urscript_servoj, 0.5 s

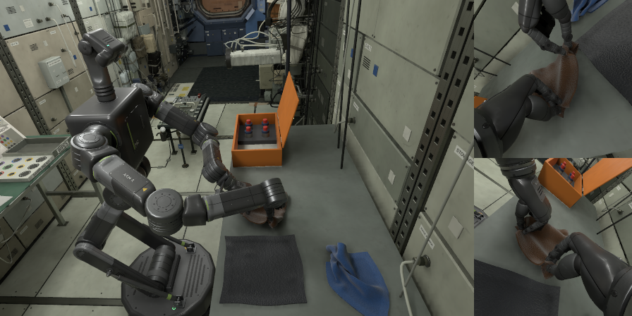R joints 72 36 -76 61 109 -69 -68, 562 -194 70, 0 0 -100, 11 99 0, 0, tips 13 35 125, 23 50 125, 8 51 127, -10 43 56, -22 42 51. L joints 56 -2 -79 81 14 -89 81, 477 -109 18, 4 1 -100, -100 -6 -4, 2, tips 16 -33 126, 27 -48 125, 7 -51 126, -10 -43 56, -22 -42 51. Torso joints 319. Base. Camera 531 -920 797, -8 83 -55, 100 5 -7
servoj([1.2621, 0.6257, -1.3190, 1.0569, 1.9021, -1.1977, -1.1876]) # right
rq_move(254) # right
set_thumb([0.013, 0.035, 0.125]) # right
set_index([0.023, 0.050, 0.125]) # right
set_middle([0.008, 0.051, 0.127]) # right
set_ring([-0.010, 0.043, 0.056]) # right
set_little([-0.022, 0.042, 0.051]) # right
servoj([0.9774, -0.0337, -1.3843, 1.4193, 0.2491, -1.5464, 1.4098]) # left
rq_move(251) # left
set_thumb([0.016, -0.033, 0.126]) # left
set_index([0.027, -0.048, 0.125]) # left
set_middle([0.007, -0.051, 0.126]) # left
set_ring([-0.010, -0.043, 0.056]) # left
set_little([-0.022, -0.042, 0.051]) # left
set_torso([0.319])
set_base([0.000, 0.000, 0.0000])

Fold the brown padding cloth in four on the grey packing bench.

servoj([1.2627, 0.6253, -1.3191, 1.0560, 1.9016, -1.1977, -1.1875]) # right
rq_move(255) # right
set_thumb([0.018, 0.062, 0.114]) # right
set_index([0.020, 0.039, 0.120]) # right
set_middle([0.005, 0.037, 0.118]) # right
set_ring([-0.011, 0.043, 0.056]) # right
servoj([0.9746, -0.0327, -1.3874, 1.4165, 0.2482, -1.5436, 1.4101]) # left
rq_move(255) # left
set_thumb([0.018, -0.063, 0.115]) # left
set_index([0.020, -0.036, 0.120]) # left
set_middle([0.005, -0.037, 0.119]) # left
set_ring([-0.011, -0.042, 0.057]) # left
set_base([0.000, 0.000, -0.0004])
